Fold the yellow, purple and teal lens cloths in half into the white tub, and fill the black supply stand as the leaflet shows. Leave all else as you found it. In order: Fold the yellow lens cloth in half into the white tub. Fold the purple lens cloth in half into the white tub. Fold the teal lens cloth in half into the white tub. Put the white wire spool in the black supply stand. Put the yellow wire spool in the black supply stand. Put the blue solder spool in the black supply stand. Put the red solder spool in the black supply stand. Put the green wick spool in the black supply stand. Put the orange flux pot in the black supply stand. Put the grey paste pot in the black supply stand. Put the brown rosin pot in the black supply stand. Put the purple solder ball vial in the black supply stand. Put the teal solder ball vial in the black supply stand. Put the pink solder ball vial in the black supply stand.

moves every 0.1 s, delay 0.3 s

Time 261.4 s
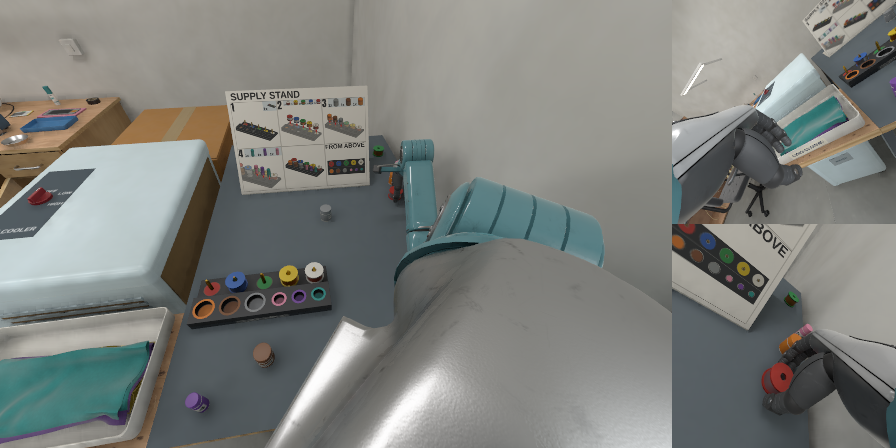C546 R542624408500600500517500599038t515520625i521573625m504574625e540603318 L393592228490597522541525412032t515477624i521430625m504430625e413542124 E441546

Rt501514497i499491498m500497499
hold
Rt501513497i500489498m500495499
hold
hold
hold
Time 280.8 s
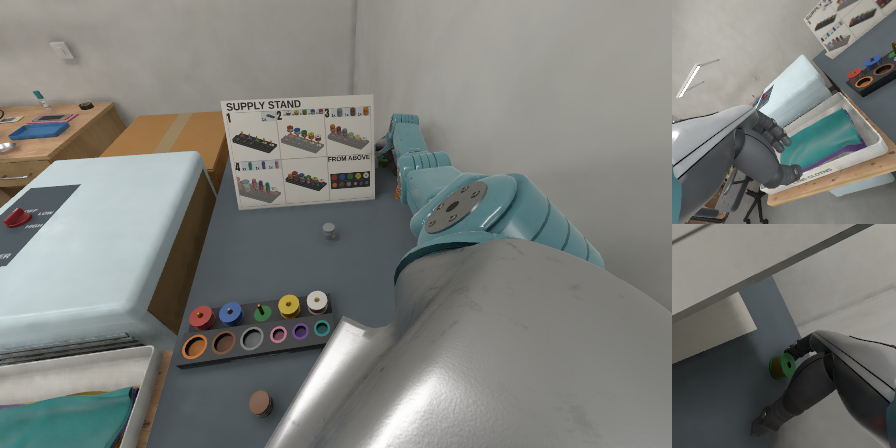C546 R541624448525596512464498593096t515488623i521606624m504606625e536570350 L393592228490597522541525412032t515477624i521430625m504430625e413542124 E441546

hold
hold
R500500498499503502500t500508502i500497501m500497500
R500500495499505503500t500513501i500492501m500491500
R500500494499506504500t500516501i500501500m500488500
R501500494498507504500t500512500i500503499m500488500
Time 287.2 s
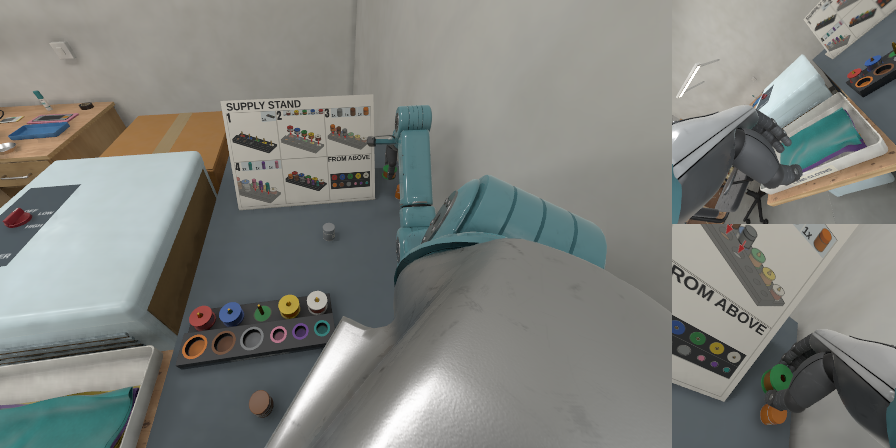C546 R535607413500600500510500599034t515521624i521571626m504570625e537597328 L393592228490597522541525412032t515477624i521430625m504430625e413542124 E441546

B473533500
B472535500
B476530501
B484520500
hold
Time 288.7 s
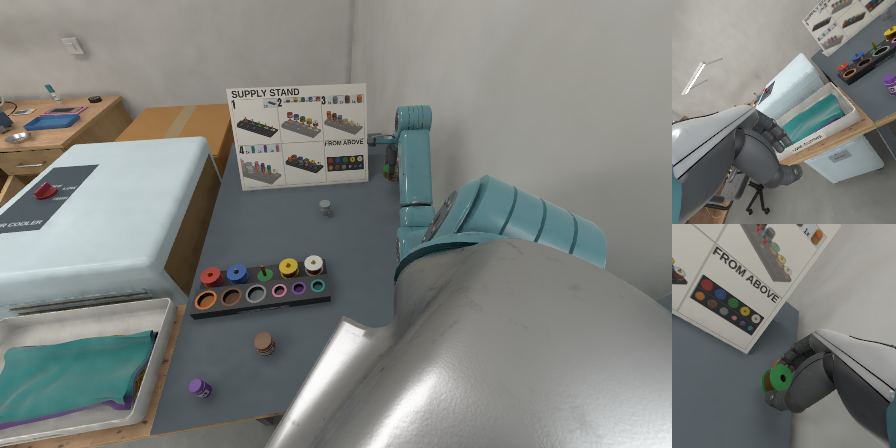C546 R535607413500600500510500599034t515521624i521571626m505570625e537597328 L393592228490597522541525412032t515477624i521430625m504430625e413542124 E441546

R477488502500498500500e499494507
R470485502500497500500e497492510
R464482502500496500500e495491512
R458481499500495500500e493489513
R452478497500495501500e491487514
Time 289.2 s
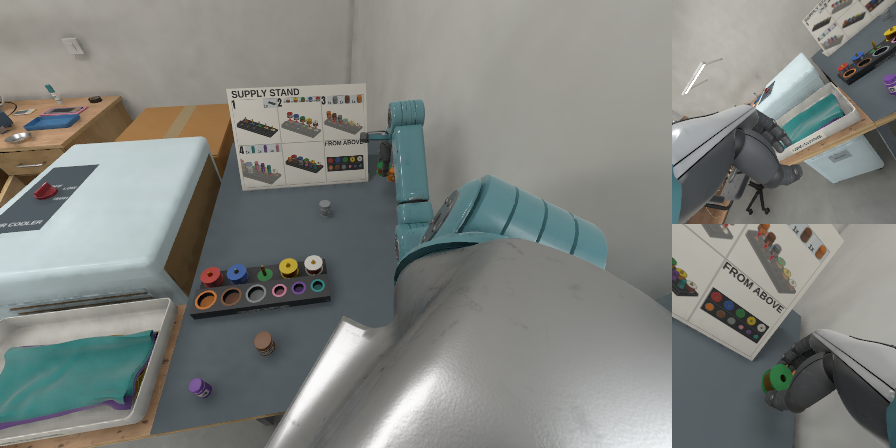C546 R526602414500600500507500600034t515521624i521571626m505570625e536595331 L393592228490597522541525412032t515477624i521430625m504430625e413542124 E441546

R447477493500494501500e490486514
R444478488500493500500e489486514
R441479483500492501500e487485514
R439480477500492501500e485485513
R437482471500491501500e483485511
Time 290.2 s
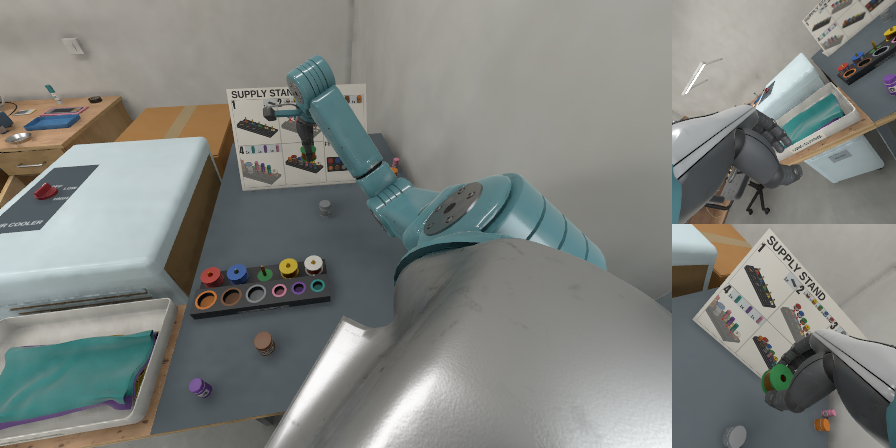C546 R467583394500600500480500598034t515521624i522571626m505570625e522581344 L393593228490597522541525412032t515477624i521430625m504430625e413542124 E441546

R466519435499491500500e495498501
R478524437499491500500e500498501
R489528441499493501500e506498502
R498529448498494501500e509498502
R505527455498496501500e510497503
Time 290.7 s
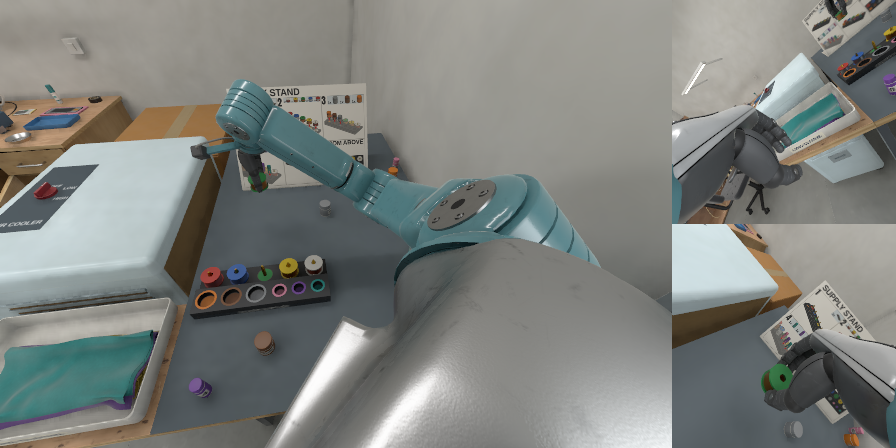C546 R447589365501600501465499594034t516521624i521571626m504570624e518578345 L393592228490597522541525412032t515477624i521430625m504430625e413542124 E441546

R509525463499497500500e510496503
R512522470499498500500e509495503
R512519476e509495503
R511515481499499500500e507496503
R510511487e505497502
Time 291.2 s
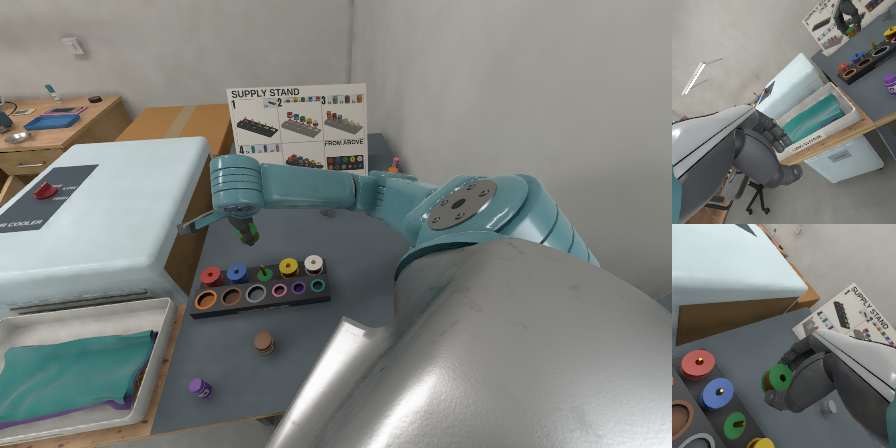C546 R448603340500600501458499591034t516521624i521571626m504570624e523576347 L393592228490597522541525412032t515477624i521430625m504430625e413542124 E441546

R507507491e504498502
R504504495e502498501
hold
hold
R500500500
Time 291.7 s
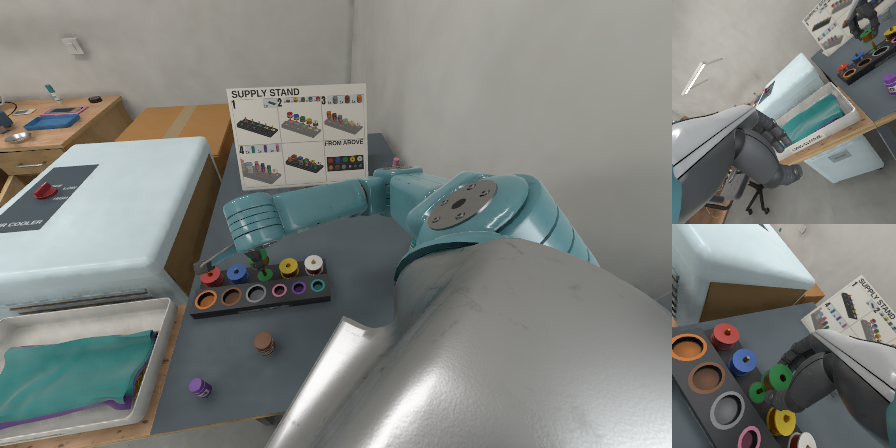C546 R453610332500600500457500590034t516521624i521571626m504570624e525575348 L393592228490597522541525412032t515477624i521430625m504430625e413542124 E441546

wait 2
R500500501
R500501501
R500503501
R500505501
R500506500
R500508500
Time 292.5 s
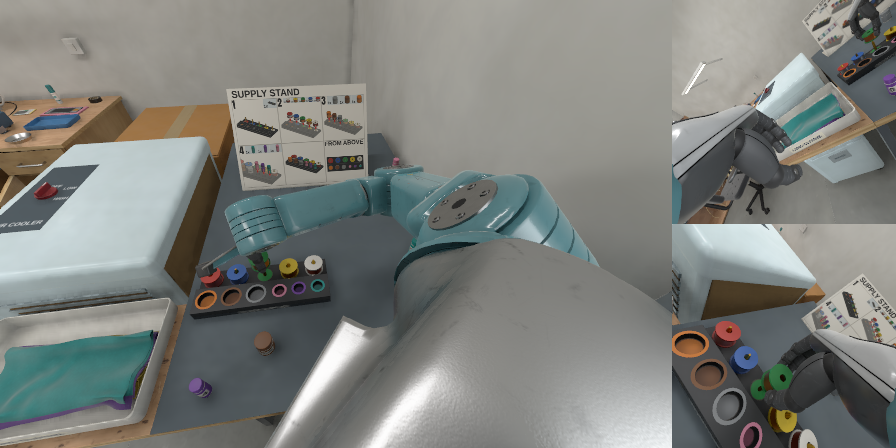C546 R453610332500600500457500590034t516521624i521571626m504570624e526575348 L393592228490597522541525412032t515477624i521430625m504430625e413542124 E441546

R500509500
R500510500
R500510500
R500510500
R500509500
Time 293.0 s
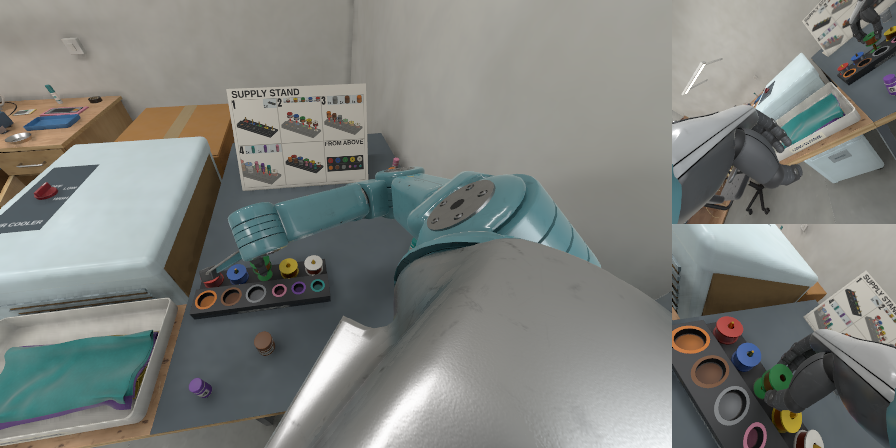C546 R453614333500600500457500590034t516521624i521571626m504570624e527576347 L393592228490597522541525412032t515477624i521430625m504430625e413542124 E441546

R500507499
R500504500
hold
hold
hold
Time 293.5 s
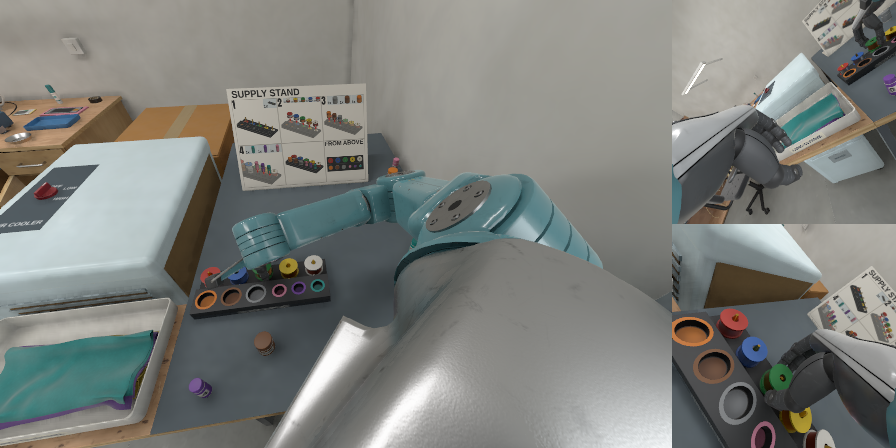C546 R453619333500600500457500590034t516521624i521571626m504570624e528578346 L393592228490597522541525412032t515477624i521430625m504430625e413542124 E441546

Rt500508499i499495499m500497499
Rt500501500i500499500m500499500
Rt500499500i500501500m500501500
Rt500499500i500502500m500502500
Rt500499500i500502500m500503500
Rt500498500i500503500m500503500
Rt500495500i500507500m500506500
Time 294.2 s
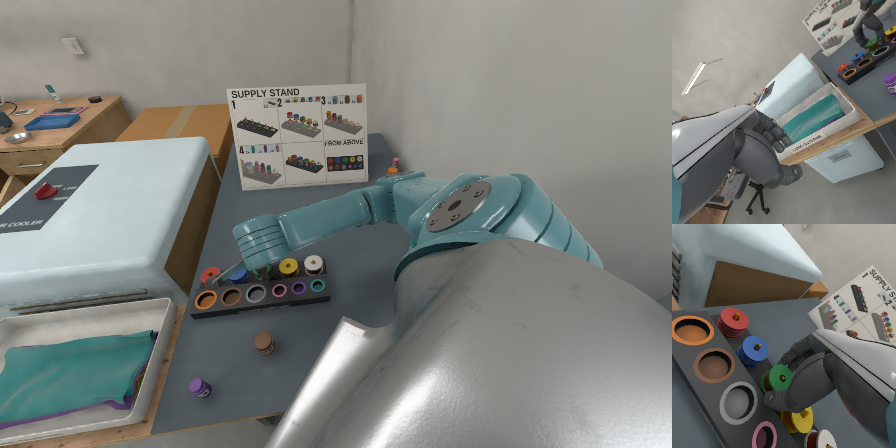C546 R453619333500600500457500590038t515519625i521572626m504571625e528578346 L393592228490597522541525412032t515477624i521430625m504430625e413542124 E441546

Rt500496500i500506500
hold
hold
Rm500501501
hold
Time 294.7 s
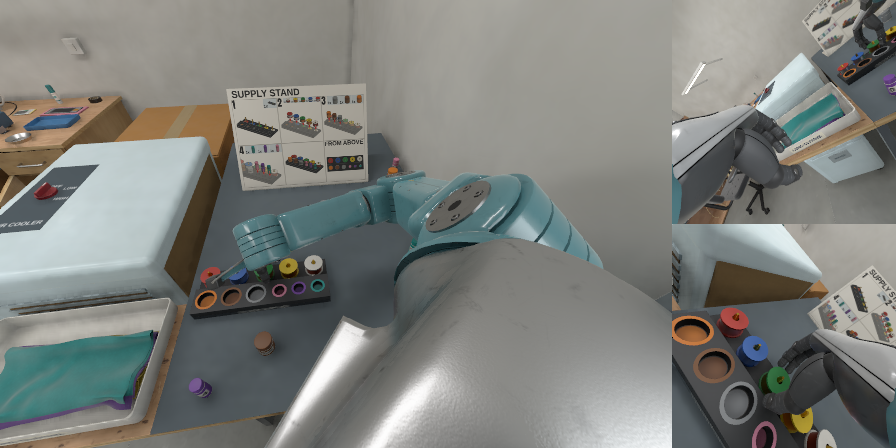C546 R453619333500600500457500590049t515514625i521579626m504578625e528578346 L393592228490597522541525412032t515477624i521430625m504430625e413542124 E441546

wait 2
R500496500
R500491500
R500487500
R500487500
R500487500
R500487500
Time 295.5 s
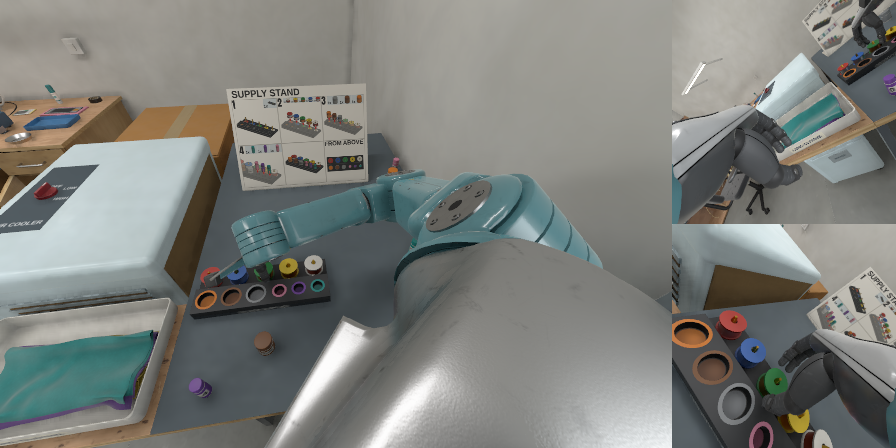C546 R453615333500600500457500590050t515514625i521579626m504579626e527577347 L393592228490597522541525412032t515477624i521430625m504430625e413542124 E441546

R500489499
R500492500
hold
hold
hold
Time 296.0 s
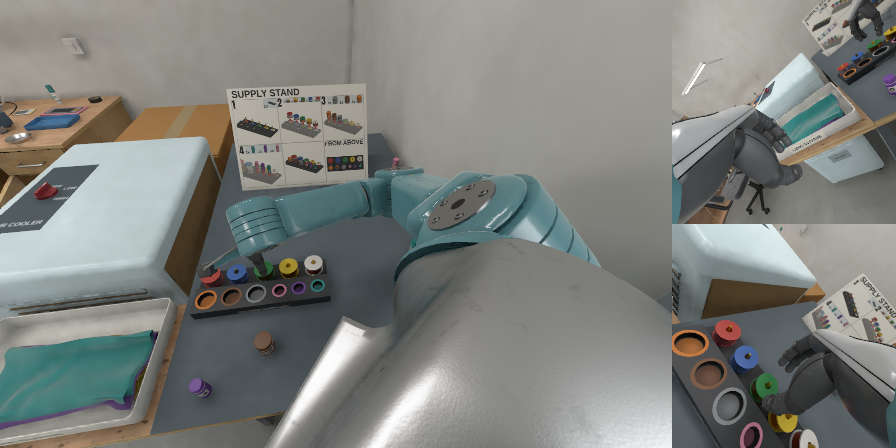C546 R453610333500600500457500590050t515514625i521579626m504579626e526575348 L393592228490597522541525412032t515477624i521430625m504430625e413542124 E441546

R500500500
R498498502
R496495506501500501500
R493492510501499502500e500500500
R491489515502499502500e500503499
R489486519502499503500e499504498
R488483524503499503500e500505497
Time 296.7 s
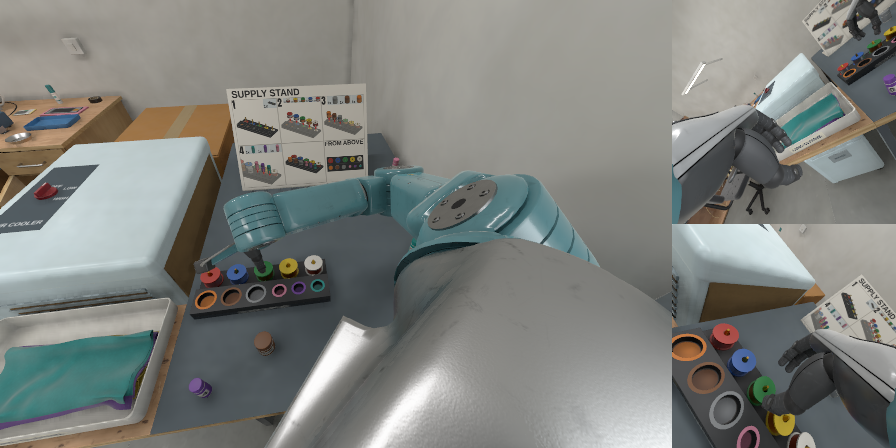C546 R452608334499600501457499590050t515514625i521579626m504579626e526575348 L393592228490597522541525412032t515477624i521430625m504430625e413542124 E441546

R490480529504500503500e500505496
R492477535504500503500t500501500e500506496
R495476540504501503500e501507496
R500476545505502503500e502508496
R507476549505502502500e503508495
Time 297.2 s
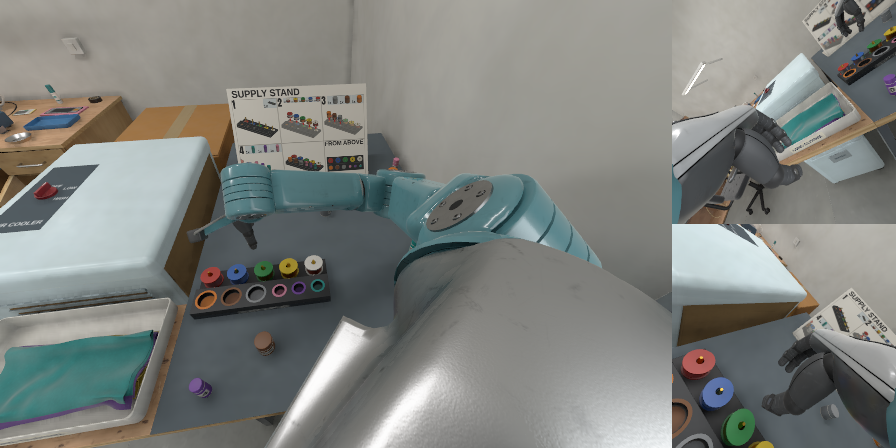C546 R446598349494600506455492589050t515514625i521579626m504579626e525578346 L393592228490597522541525412032t515477624i521430625m504430625e413542124 E441546

R515478552505503501500e503509494
R523480555505504500500e504509494
R531485556504504499500e505510493
R539489556503505498500e506510493
R547495554502506498500e506510492
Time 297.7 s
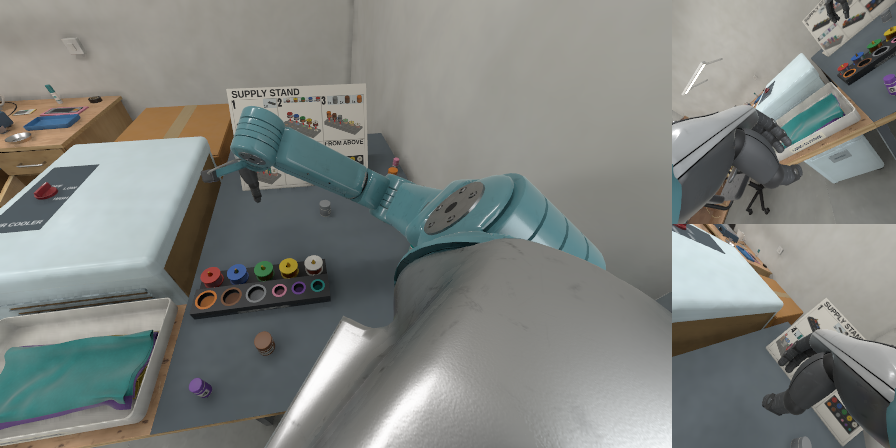C546 R450587373491599513459484590049t515515625i521579626m504579626e527582344 L393592228490597523541525412032t515477624i521430625m504430625e413542124 E441546

R555500550501506497500e507510492
R561507545500506495500e508510491
R564512540500506494500e508510491
R566517533499506494500e508509491
R566520526498506494500e508509491
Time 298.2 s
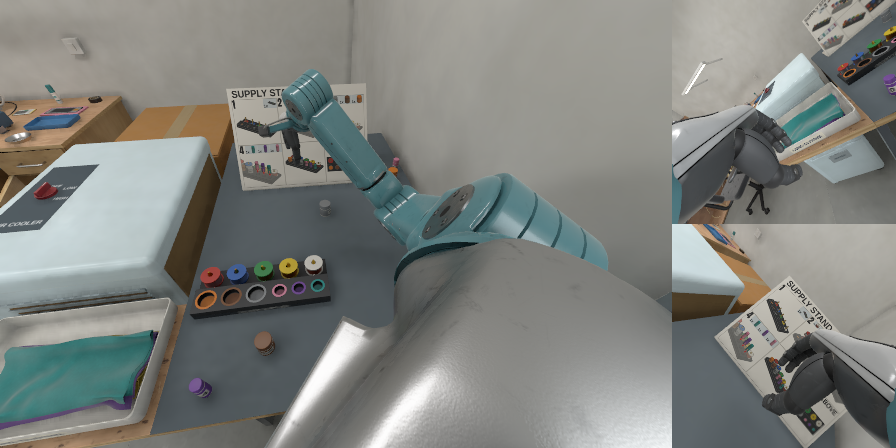C546 R477584404497599516468484593049t515515625i521579626m504579626e530587340 L393592228490597523541525412032t515477624i521430625m504430625e413542124 E441546

R565523519497505495500e508508491
R561524513496505495500e507508492
R556524508496504495500e507507493
R549522504496503495500e506506493
R543519501497503496500e505505493
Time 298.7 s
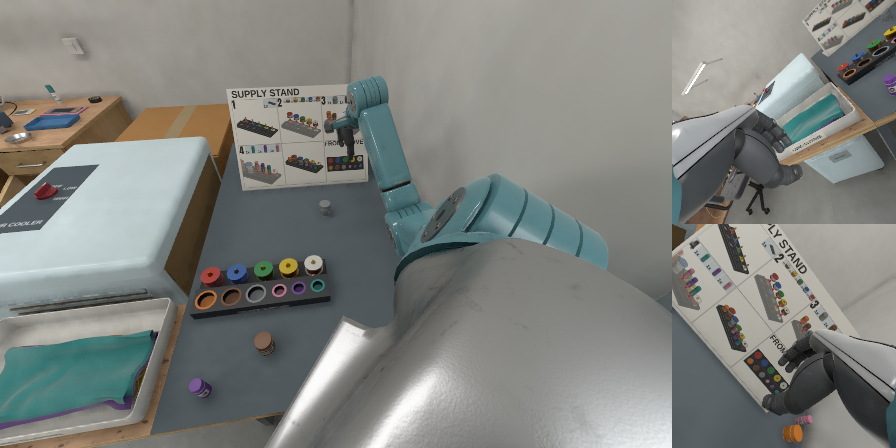C546 R513595417507599510476492597049t515515625i521579626m504579626e534592335 L393592228490597523541525412032t515477624i521430625m504430625e413542124 E441546

R535517498497503497500e505504494
R526514498498502498500e504504495
R517510499498501498500e502502497
R509505499e501501499
hold
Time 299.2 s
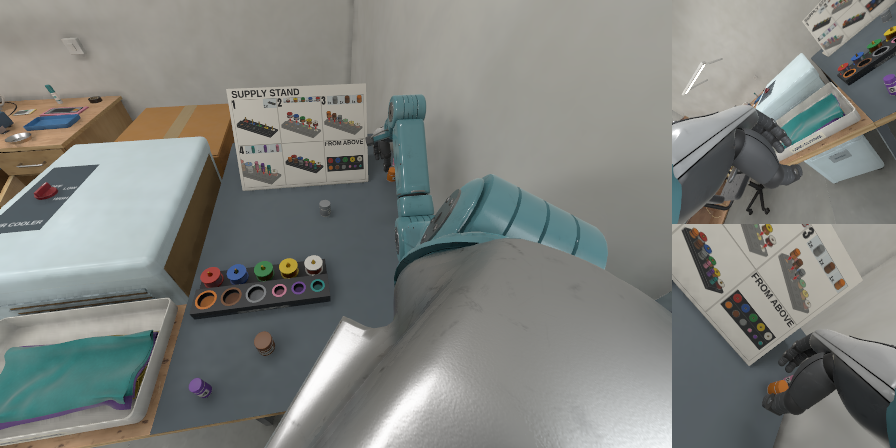C546 R534605418513599504480499598049t515515625i521579626m504579626e537594332 L393592228490597523541525412032t515477624i521430625m504430625e413542124 E441546

R501500500
hold
hold
R502500505500499499500i500499500m500499500
R505500510501497499500t500505499i500496499m500498499
R506501514501496498500t500502500i500497500m500498500
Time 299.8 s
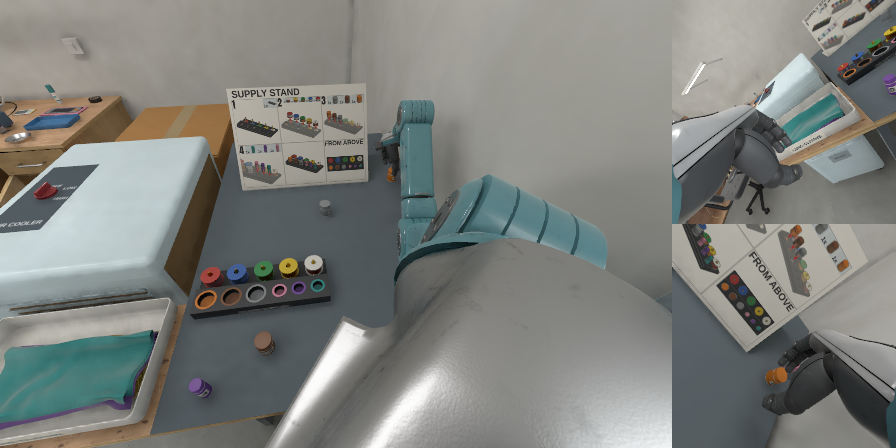C546 R537606417514599503480500598049t515515625i521579626m504579626e537594332 L393592228490597522541525412032t515477624i521430625m504430625e413542124 E441546

R507502516501495498500t500504499i500497499m500498499
R507503517501495498500t500508499i500494499m500496499
R507505516501495498500t500499500i499500500m500499500
R507507515500496499500t500498501i500502501
R506509514501497499500
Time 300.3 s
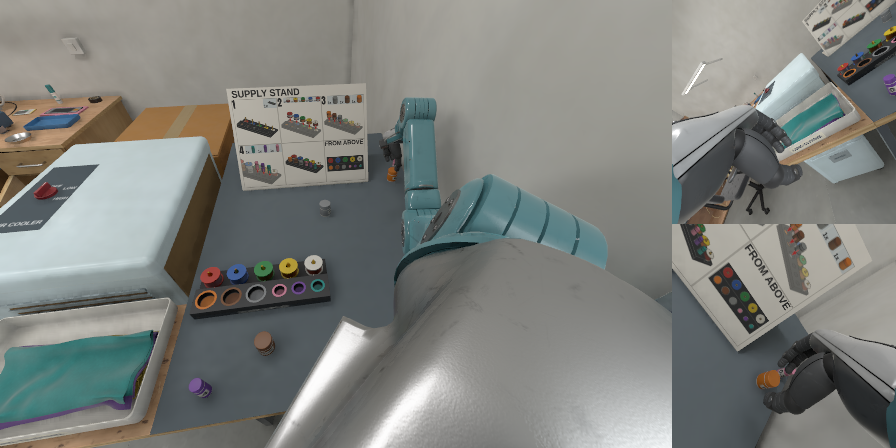C546 R540607426518598505472500596037t515522624i521573625m504575625e540590336 L393592228490597523541525412032t515477624i521430625m504430625e413542124 E441546

R503513509t500498500i500501500m500501500
R502515505
R501513502500500500500
R501509500
R500505500
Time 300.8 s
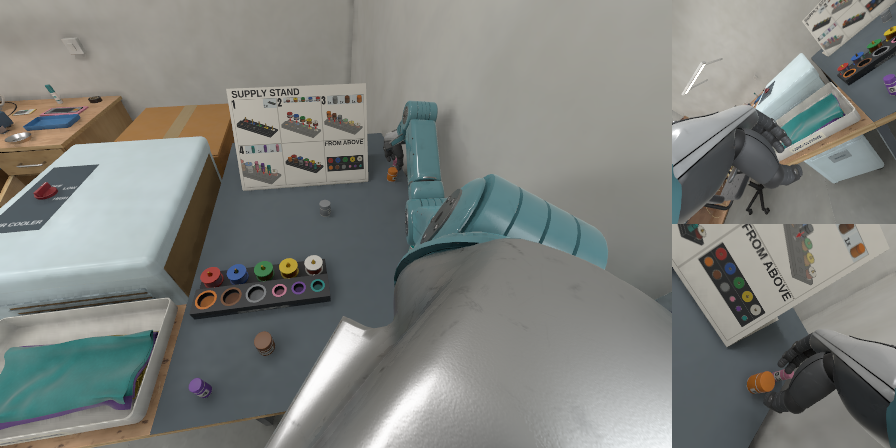C546 R543613431519598506469500595043t515518624i521576625m504576625e541587338 L393592228490597522541525412032t515477624i521430625m504430625e413542124 E441546

hold
hold
hold
R500502500
R500505500
R500506500
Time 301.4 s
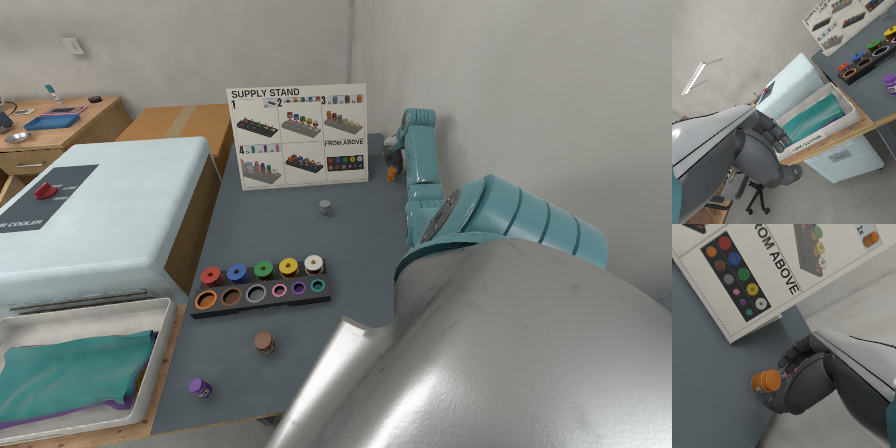C546 R543615431519598506469500595043t515517624i521576625m504576625e541588337 L393592228490597522541525412032t515477624i521430625m504430625e413542124 E441546

R500506500
R500506499
R500506499
R500506500
R500505500
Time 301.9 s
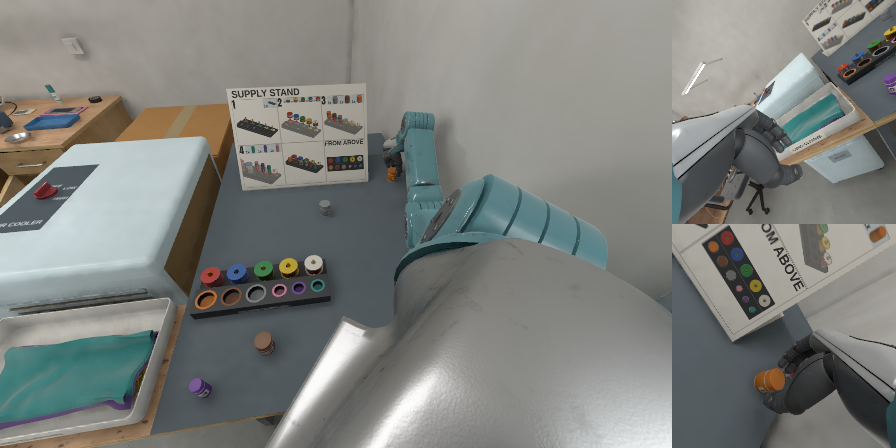C546 R543618431519598506469500595043t515517624i521576625m504576625e541588337 L393592228490597522541525412032t515477624i521430625m504430625e413542124 E441546

R500503500
hold
hold
Rt500503500i500497500m500498500
Rt500508500i500492500m500492500
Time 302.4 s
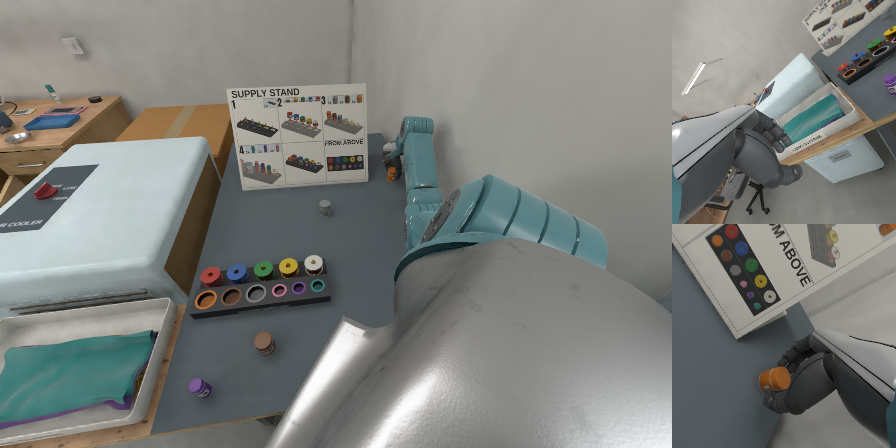C546 R543620431519598506469500595043t515517624i521576625m504576625e541589336 L393592228490597522541525412032t515477624i521430625m504430625e413542124 E441546

Rt500502500i500497500m500498500
Rt500505500i500497500m500499500
Rt500509498i500495498m500498499
Rt501514497i500492498m500495499
hold
Ri500493499m500497500
Ri500492499m500498500
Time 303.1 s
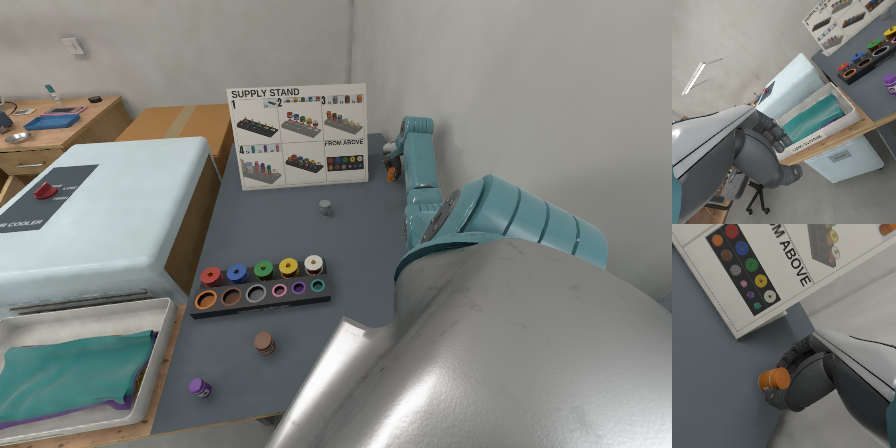C546 R543620431519598506469500595028t515527623i521569625m504570624e541589336 L393592228490597522541525412032t515477624i521430625m504430625e413542124 E441546

hold
Rt501509498i499491498m500497499
Rt501510498
hold
R500499500
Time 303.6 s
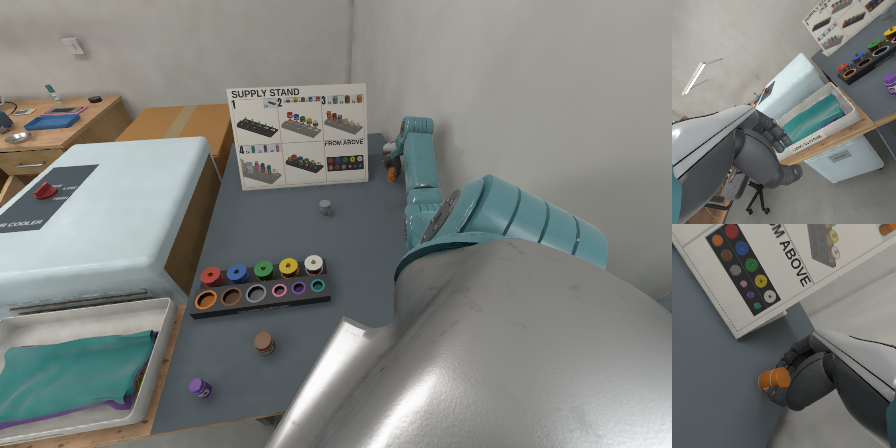C546 R543620431519598507469500595026t515528623i522568625m504568625e541589336 L393592228490597522541525412032t515477624i521430625m504430625e413542124 E441546

R500495499
R499490498
R498486497
R497484495
R497485492500501500500
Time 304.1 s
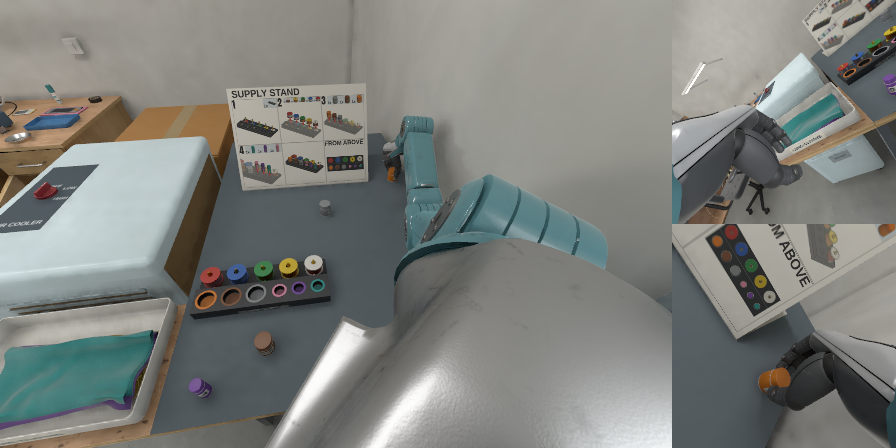C546 R543618430519598507469500595026t515527624i521568625m504568624e541589336 L393592228490597522541525412032t515477624i521430625m504430625e413542124 E441546

R496487489
R494489487500502500500
R493491486499503500500
R493493486499503500500
R494495487500503500500
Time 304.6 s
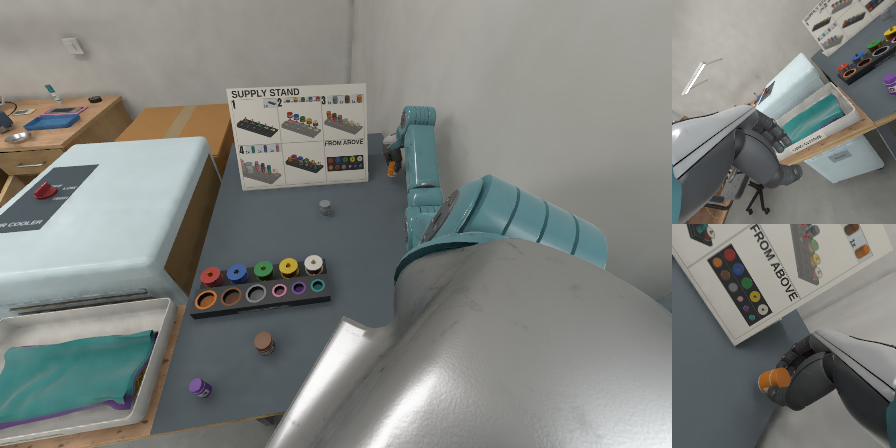C546 R540610426519598507471499596026t515527624i521568625m504568624e541591335 L393592228490597522541525412032t515477624i521430625m504430625e413542124 E441546

R495497490500502500500
R497498493500502500500
hold
hold
R500500500
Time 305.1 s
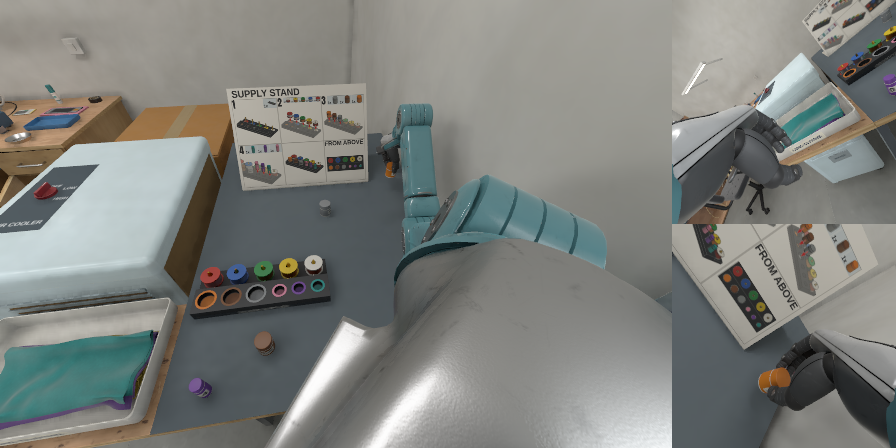C546 R538608420519598506475499597026t515527624i521568625m504568624e539594331 L393592228490597522541525412032t515477624i521430625m504430625e413542124 E441546

hold
hold
B499507500
B497519500
B494532500
B492544500
